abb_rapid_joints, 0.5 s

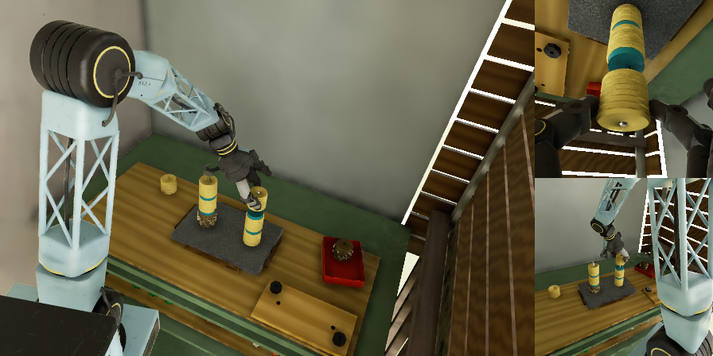R joints 3 13 -15 121 -41 41 8, 569 -288 238, 4 -52 -85, 100 8 0, 50, tips 0 -38 176, 30 96 176, 0 35 177, -30 99 175. Torso joints 465. Camera -345 -345 1062, 77 3 -64, 13 -98 12
MoveAbsJ [2.6,13.5,-15.2,120.7,-40.8,41.5,8.2], vmax, fine, tool0;
g_MoveTo 50.1;
Set_thumb [0.0,-38.0,175.6];
Set_index [30.3,95.9,175.9];
Set_middle [0.0,35.4,177.3];
Set_ring [-30.3,99.1,175.0];
Set_torso [464.9];

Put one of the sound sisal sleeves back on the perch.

MoveAbsJ [2.3,15.7,-15.8,122.1,-42.7,38.4,11.1], vmax, fine, tool0;
g_MoveTo 36.5;
Set_thumb [0.0,-36.5,175.1];
Set_index [30.3,95.5,176.1];
Set_middle [0.0,32.9,176.8];
Set_ring [-30.3,98.9,175.1];
